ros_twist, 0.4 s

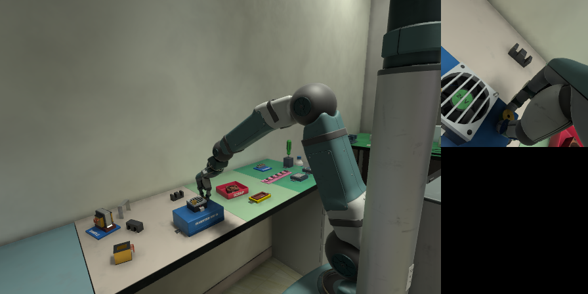R 593 99 75, 0 0 -100, 99 16 0, 5, tips 15 32 124, 16 60 126, 7 43 68. Camera -162 460 469, 84 -50 -22, -52 -85 -5

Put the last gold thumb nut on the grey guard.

twist: {linear: {x: 0.000, y: 0.000, z: 0.033}, angular: {x: 0.00, y: 0.00, z: 0.00}}
gripper: {position: 0.000}
thumb: {thumb_x: 0.000, thumb_y: 0.000, thumb_z: 0.000}
index: {index_x: 0.000, index_y: 0.000, index_z: 0.000}
middle: {middle_x: 0.000, middle_y: 0.000, middle_z: -0.005}
